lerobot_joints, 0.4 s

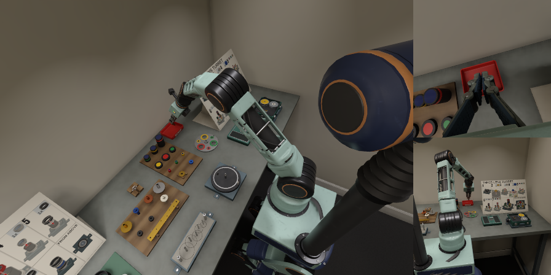R joints -8 37 -32 94 58 30 122, 693 -133 89, 56 0 -83, 0 -100 0, 3. Torso joints 297. Base. Camera 49 408 809, 42 -53 -74, -84 -53 -10
{"j1.pos": -7.9, "j2.pos": 36.7, "j3.pos": -31.6, "j4.pos": 94.3, "j5.pos": 58.0, "j6.pos": 30.4, "j7.pos": 121.6, "grip.pos": 2, "t1.pos": 297.3, "forward.pos": 0.0, "left.pos": 0.0, "turn_left.pos": 0.0}

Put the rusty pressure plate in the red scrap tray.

{"j1.pos": -5.2, "j2.pos": 40.6, "j3.pos": -27.8, "j4.pos": 93.2, "j5.pos": 62.1, "j6.pos": 27.3, "j7.pos": 117.6, "grip.pos": 0, "t1.pos": 297.3, "forward.pos": 0.0, "left.pos": 0.0, "turn_left.pos": 0.0}
